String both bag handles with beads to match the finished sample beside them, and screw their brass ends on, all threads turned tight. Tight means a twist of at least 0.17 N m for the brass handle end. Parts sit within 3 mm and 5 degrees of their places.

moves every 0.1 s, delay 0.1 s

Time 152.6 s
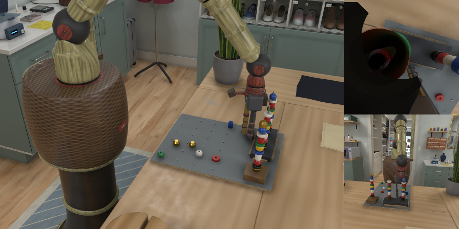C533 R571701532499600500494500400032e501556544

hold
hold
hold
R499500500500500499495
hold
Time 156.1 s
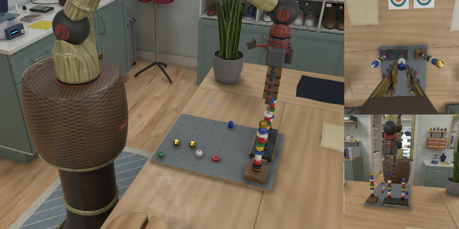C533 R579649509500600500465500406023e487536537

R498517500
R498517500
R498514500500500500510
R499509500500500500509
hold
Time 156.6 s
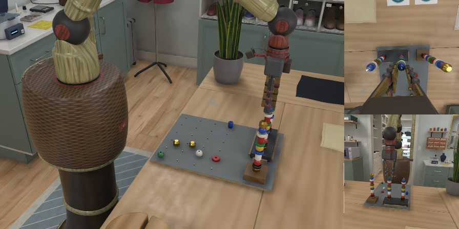C533 R578657509500600500465500406023e490539536

hold
hold
hold
hold
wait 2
R492500502500500499505
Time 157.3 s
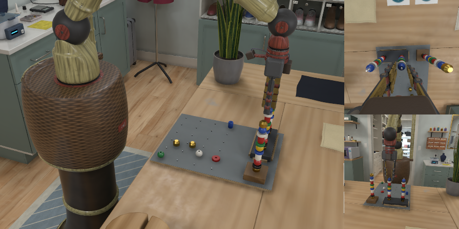C533 R579657509500600500465500406032e490540536

R484500505
R470500509500500500500
R458504511
R447514511
R441525508
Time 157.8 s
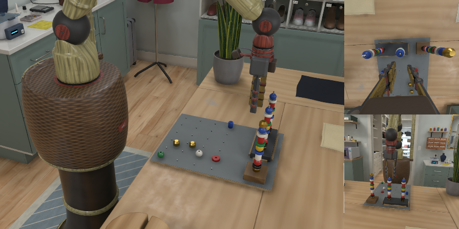C533 R566658513500600500465500406037e483533538

R438531507
R438532506
R438532507
R437532507
R437532507
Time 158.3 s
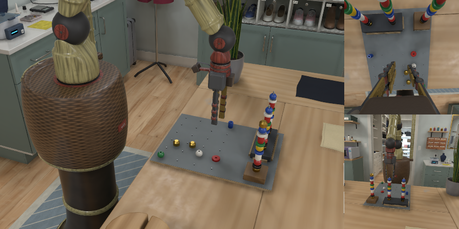C533 R535674517501600500465500406037e471527539

R439531506
R445528506
R453524506
R466517504
R479511502
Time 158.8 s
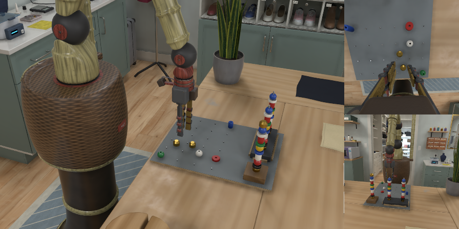C533 R507688521500600500465500406037e464527538

R491505501
hold
hold
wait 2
R499506499
R499512499
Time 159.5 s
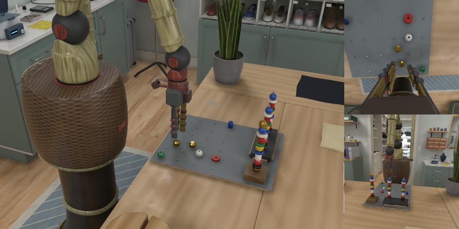C533 R504690521500600500465500406037e464527538

R498520500
R499524500
R499522500
R499515500500500500484
R499508500
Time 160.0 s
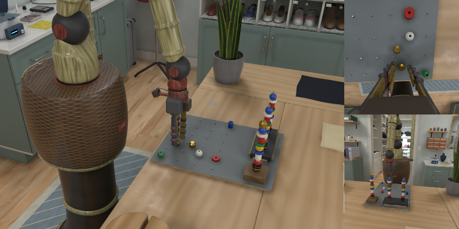C533 R504699521500600500465500406037e470534535

R499503500500500499500
R499501500
hold
hold
hold
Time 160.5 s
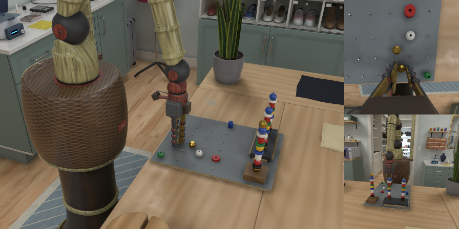C533 R504701521500600500465500406023e471535535

hold
R499501500500500500497
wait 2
R499494500500500500490
R500486500500500500490
R502472500500500500490
R505462501
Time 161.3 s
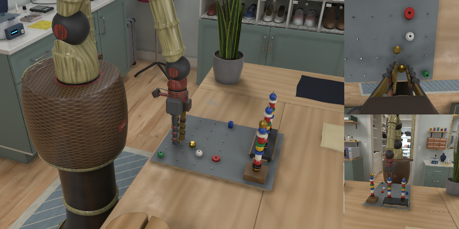C533 R504697521500600500465500406023e469533535

R518458503
R533462505
R548466506
R556467507
R559467508
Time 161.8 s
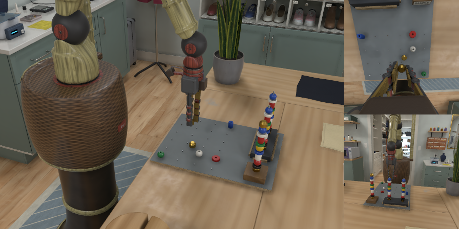C533 R519677523500600500465500407022e463523541

R559467509
R559467509
R559466508
R559467508
R559467508
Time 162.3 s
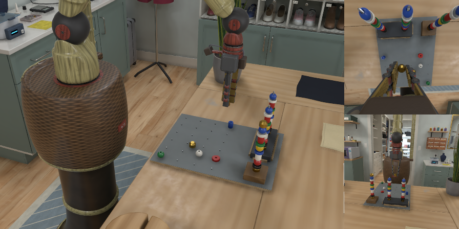C533 R551660527499600500465500407022e472524545

R559468508
R558470508
R554479508
R547488507
R534496504
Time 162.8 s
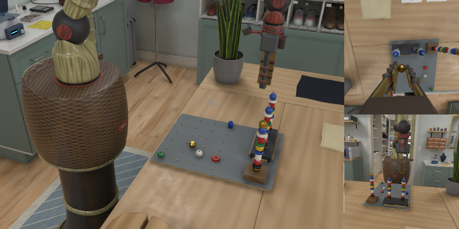C533 R580645531499600500464500407022e485532547

R520500502
R507501500
R500500500
hold
hold
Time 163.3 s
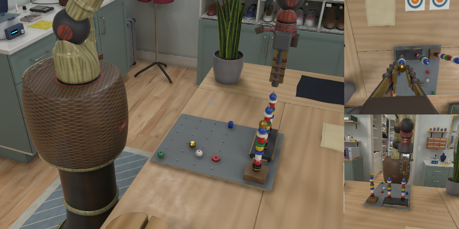C533 R589645532500600500465500406022e492538547

hold
hold
hold
R498506499
R498512499
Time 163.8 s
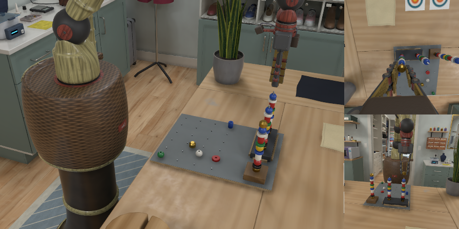C533 R589645532500600500465500406022e492538547

R498515499
R499513499
R499511500
R498508500
R498504500
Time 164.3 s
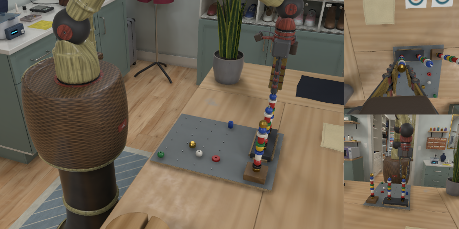C533 R589652532500600500465500406022e494540547

hold
hold
R499503500500521500500
R499503500500542500500
R499503500500553500500
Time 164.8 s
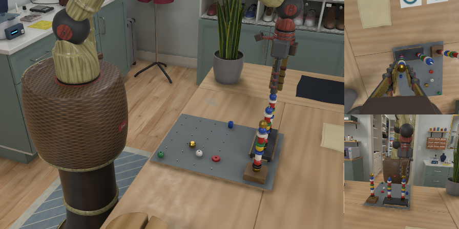C533 R589652532500600500448500415022e494541547

R499503500499554500500
R499503500499555500500
R499502500499554500500
R499502500500554500500
R499502500500554500500
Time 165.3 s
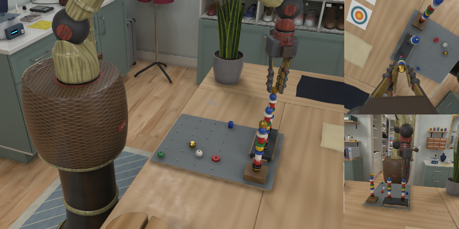C533 R588652532500600500400500492022e494541547

R499502500499555500500
R500502500499554500500
R500502500500554500500
R500502500500554500500
R500502500500554500500
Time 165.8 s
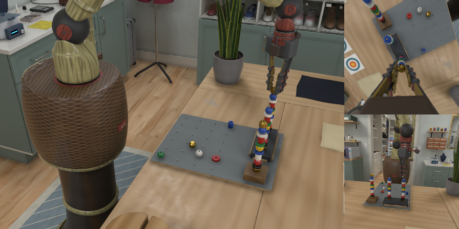C533 R588652532500600500436500577022e494541547

R500502500500551500510
R500502500500535499500
R500502499500517499500
hold
hold
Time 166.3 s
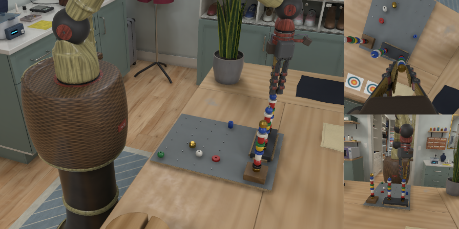C533 R589652532500600500491500600027e494541547

hold
R497499500
hold
hold
hold
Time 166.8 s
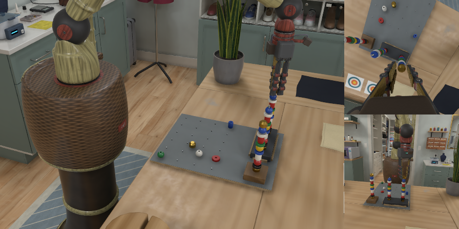C533 R589652532500600500491500600033e494540547

R499501499500493500500
R498501500500483500500
R498501500500466500500
R498501500500452500500
R498501499500445500500
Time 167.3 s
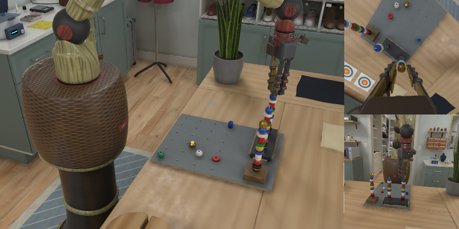C533 R589653532500600500459500591032e494541547

R498500499500444500500
R499500499501444500500
R499500499501443500500
R498501499501443500500
R498500499500443500500
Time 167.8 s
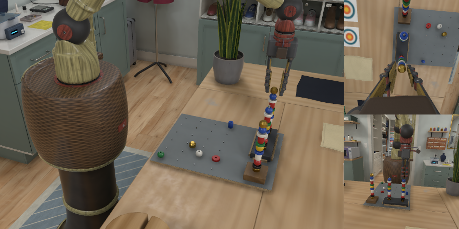C533 R589653532500600500401500514032e494541547

R498500500500444500500
R499500500500444500500
R499500499501443500500
R499500499501443500500
R498500499501444499500
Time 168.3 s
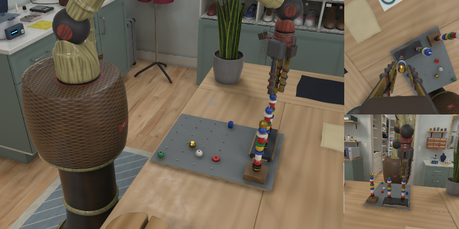C533 R589653532500600500435500424032e494541547

R498500500500444499500
R498500499500443500500
R498500500500443500500
R499501499500443500500
R499500499500444500500
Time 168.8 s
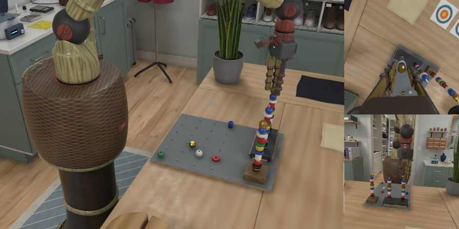C533 R589653532500600500529500404032e494541547

R498500499500444500500
R498500500501443500500
R498500499501443500500
R499501499500444500500
R499500499500444499500
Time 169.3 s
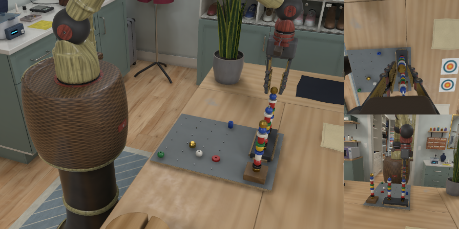C533 R589653532500600500596500473033e494541547

R499500500500443500500
R498500499501443500500
R498500500501443500500
R498500499501444499500
R499500500500447499467
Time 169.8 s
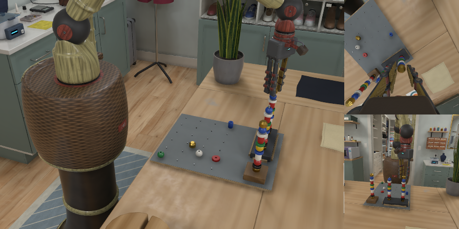C533 R589653532500600500574500567033e494541547

R498500499500464500500
R498500500500487500500
R498500499500518500500
R499500499500543500500
R499501499500556500500
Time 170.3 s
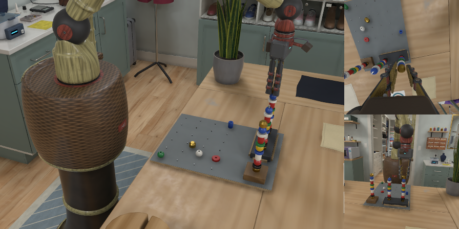C533 R589653532500600500557500582027e494541547

R499501499500558500500
R499501500500558500500
R499501500499558500500
R499501500499558500500
R499501500500558500500
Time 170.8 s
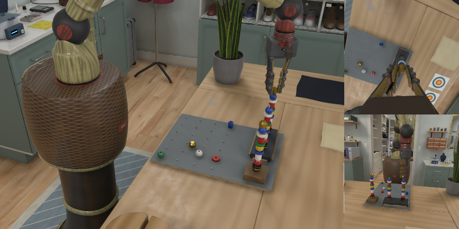C533 R589653532500600500600500494023e494541547

R499501500500558499500
R499501500500558499500
R499500500500558500500
R499500500499558500500
R499500500499558500500
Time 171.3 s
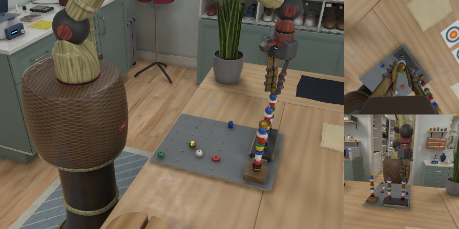C533 R588653532500600500546501411023e494541547

R499500500499558499500
R499500500499558499500
R499500500499558500500
R499500500499558500500
R499500500499558500500
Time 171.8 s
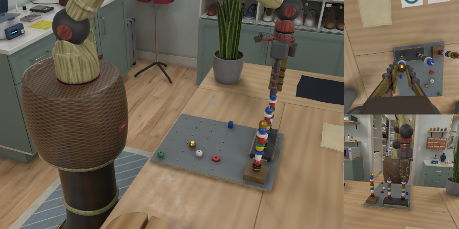C533 R588653532500600501448501415023e494541547

R499500500499558501500
R499500499499558501500
R499500499499558501500
R499500499500558501500
R499500500500558500500
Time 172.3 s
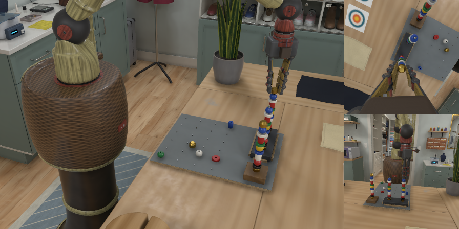C533 R589653532500600500400500500023e494541547

R499500500500559500500
R499500500500559500500
R499500499500558501500
R499500499500558501500
R499500499500555500510
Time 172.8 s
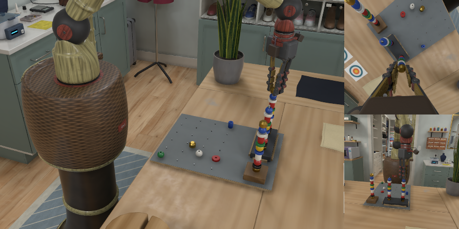C533 R589653532500600500449500586023e494541547

R499500499500537500509
R499500499500517500500
hold
hold
hold
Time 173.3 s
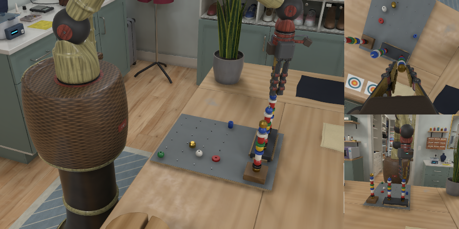C533 R589653532500600500492500600030e494541547

hold
R498500500
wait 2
R498500499500477500500
R498500499501455500500
R498500500501443500500
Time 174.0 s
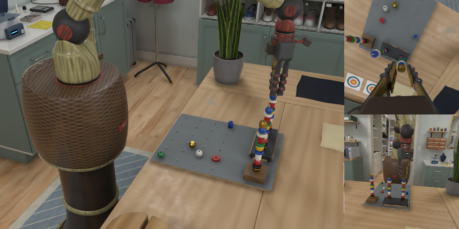C533 R589653532500600500481500598032e494541547

R499500499501442499500
R499500499500442499500
R498500499500442500500
R498501500500442500500
R498501500501442500500
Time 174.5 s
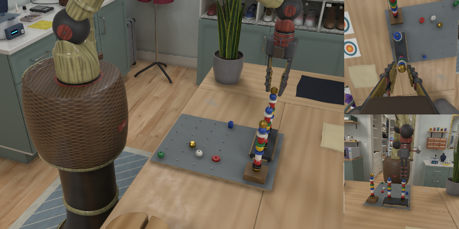C533 R589653532500600500406500535032e494541547

R498500499501442500500
R498500499500442500500
R499500499500442500500
R499500500500442500500
R499500499501442500500
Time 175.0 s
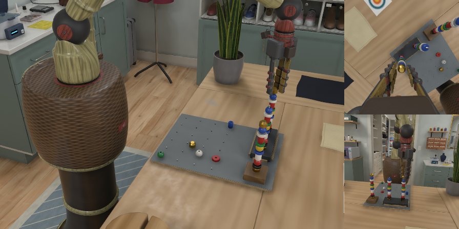C533 R589653532500600500422500438032e494541547

R498500499501442500500
R498500499500442500500
R498500500500442499500
R499500500500442500500
R499500499500442500500
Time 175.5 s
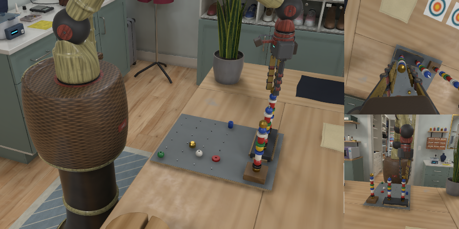C533 R589653533500600500513500401032e494541547

R499501499501442500500
R498501499501442500500
R498500499500442500500
R498500500500442499500
R498500500501442500500
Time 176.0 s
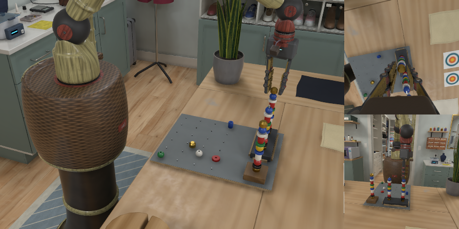C533 R589653532500600500592500460032e494541547

R498500499501442500500
R499500499500442500500
R499500499500442499500
R499500500500442499500
R498500499501446500468
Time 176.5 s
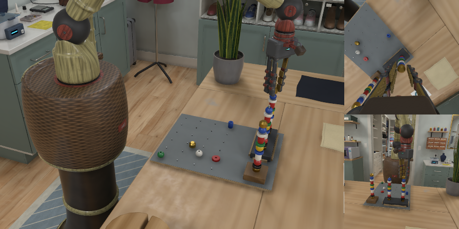C533 R589653532500600500581500558032e494541547

R498500499500463500500
R499501499500487500500
R499500500500518500500
R498500500500543500500
R498500499500555500500
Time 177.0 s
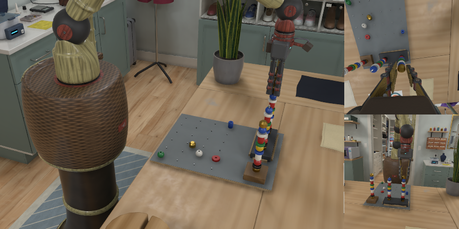C533 R589653532500600500550500587026e494541547

R498500500500558500500
R498500500500558500500
R498500500499558500500
R499500500499558500500
R499500500500558500500
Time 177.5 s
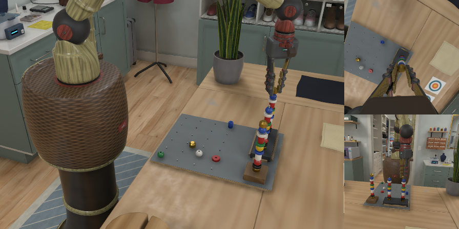C533 R589653532500600500600500505022e494541547

R499500500500558500500
R499500500500558500500
R499500500500558500500
R499500500500558500500
R499499500500559500500
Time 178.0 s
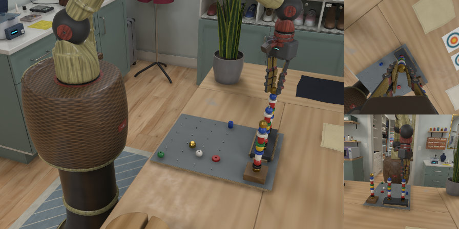C533 R588653532500600500556500417022e494541547

R499499500499559500500
R500499500499558500500
R500499500499558500500
R500499500499558499500
R500499500499558500500
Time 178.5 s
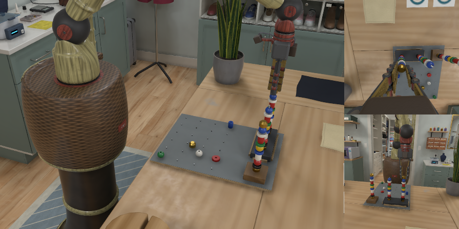C533 R588653532500600500457500410022e494541547

R500499499499558500500
R500499499499558500500
R499499499499558500500
R499499499499558500500
R499499499499558500500
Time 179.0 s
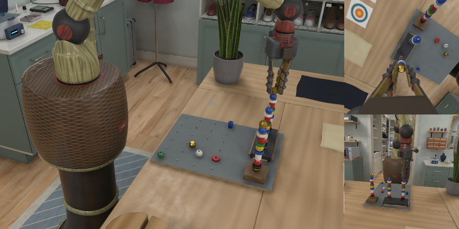C533 R588653532500600501400500490022e494541547

R499499499499558500500
R499499499499558500500
R499499499499558500500
R499499499500558500500
R499499499500555500510
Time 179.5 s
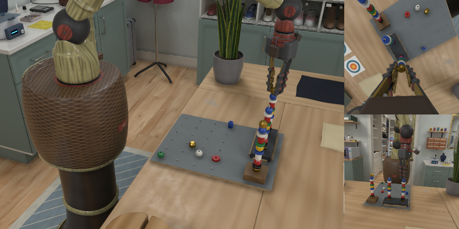C533 R589653533500600500440500580022e494541547

R499499499500537500500
R499499499500517500500
R498499499500505500500
hold
hold
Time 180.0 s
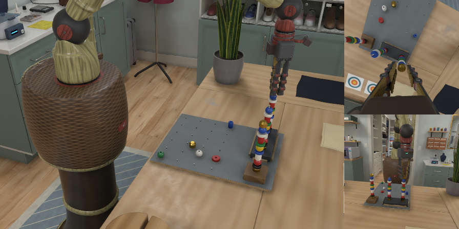C533 R589652532501600500492500600032e494541547

Re506499499
hold
hold
hold
R498500500500477500500
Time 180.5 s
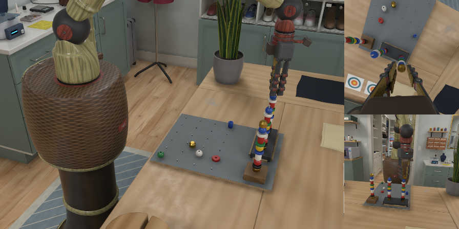C533 R589653532500600500491500600032e494540547

R498500500500454500500
R499501499500443500500
R499501499500442500500
R498500499500442500500
R498500499501442500500
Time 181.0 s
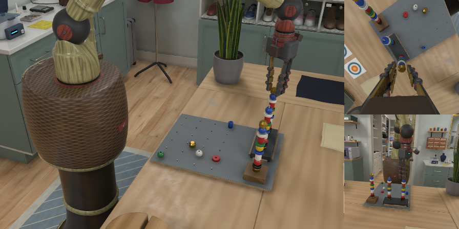C533 R589653532500600500428500570032e494541547

R498500499501442500500
R498500499501442500500
R499500500500442500500
R499500500500442500500
R499500500500442500500
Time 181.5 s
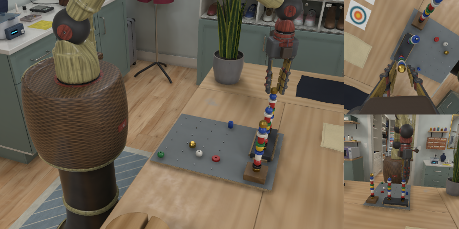C533 R589653532500600500403500474032e494541547

R498500499501442500500
R498500499501442500500
R498501499501442500500
R498501499500442499500
R498500499500442499500
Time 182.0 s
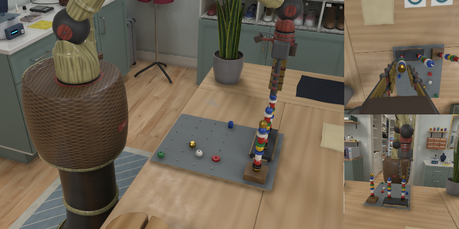C533 R589653532500600500473500404032e494541547

R499499499500442500500
R499499500500442500500
R499501500500442500500
R498501499501442500500
R498500499501442500500
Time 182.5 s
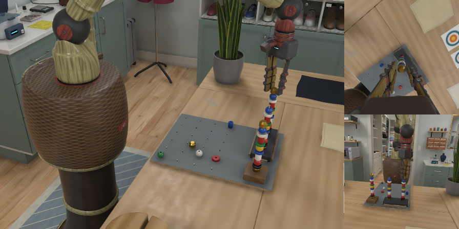C533 R589653532500600500568500427032e494541547

R499500499500442500500
R498500500500442499500
R498500500500442500500
R498500499501442500500
R499500499501442500500
